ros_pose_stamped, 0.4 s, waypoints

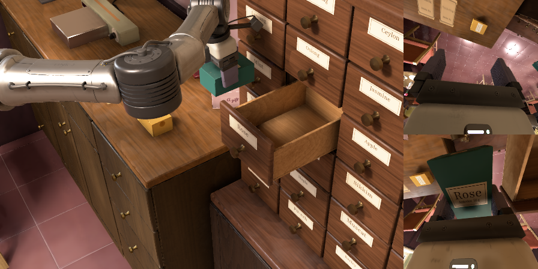R 534 -396 364, 11 -1 -99, -18 -98 -1, 69. L 621 24 517, 0 0 -100, 0 -100 0, 94. Base. Camera -182 -1203 1079, 48 60 -64, 75 -66 -6
right_pose: {position: {x: 0.5342, y: -0.3958, z: 0.3639}, orientation: {x: 0.995, y: -0.089, z: 0.054, w: 0.002}}
right_gripper: {position: 0.0690}
left_pose: {position: {x: 0.6206, y: 0.0243, z: 0.5168}, orientation: {x: 1.000, y: 0.000, z: 0.000, w: 0.000}}
left_gripper: {position: 0.0940}
base: {forward: 0.0000, left: 0.0000, turn_left: 0.000}

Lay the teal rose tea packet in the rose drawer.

right_pose: {position: {x: 0.5334, y: -0.4087, z: 0.3854}, orientation: {x: 0.995, y: -0.085, z: 0.052, w: 0.006}}
right_gripper: {position: 0.0670}
left_pose: {position: {x: 0.6207, y: 0.0244, z: 0.5169}, orientation: {x: 1.000, y: 0.000, z: 0.000, w: 0.000}}
base: {forward: 0.0000, left: -0.0001, turn_left: 0.000}
